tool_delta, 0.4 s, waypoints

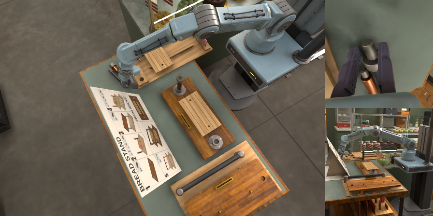R -230 818 397, -26 91 -32, -67 -41 -62, 26. Base. Camera 853, -5 95 32, 100 5 0

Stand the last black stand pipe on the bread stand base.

R500498507 B500500500
